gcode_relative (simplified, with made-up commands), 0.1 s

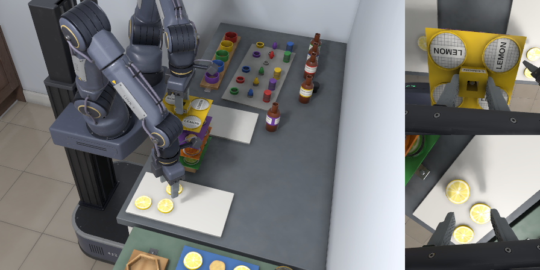R 349 -360 923, -1 0 -100, 74 -67 -1, 56. L 329 -173 1075, 0 0 -100, 0 -100 0, 40. Camera 642 -1069 1876, -19 69 -70, 96 28 2

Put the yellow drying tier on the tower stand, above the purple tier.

T2 G91 G1 X0.0 Y-0.1 Z-6.3 A0.0 B0.0 C0.0 S30.0
